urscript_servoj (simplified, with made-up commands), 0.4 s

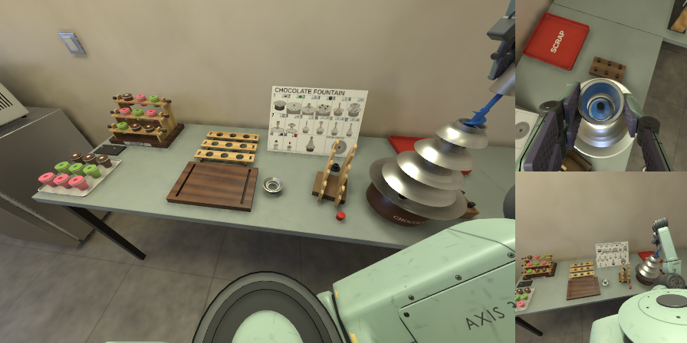R joints 73 118 -58 61 -112 112 -127, 666 -449 455, 19 -54 -82, -94 -33 0, 43. Torso joints 618. Base. Camera 237 10 550, 70 9 -71, 12 -99 0
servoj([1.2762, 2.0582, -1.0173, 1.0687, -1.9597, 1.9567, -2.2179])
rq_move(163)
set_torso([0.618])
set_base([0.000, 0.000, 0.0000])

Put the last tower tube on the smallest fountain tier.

servoj([1.3320, 1.9823, -1.0219, 1.2139, -1.9507, 1.9428, -2.1381])
rq_move(180)
set_base([0.000, 0.000, 0.0001])
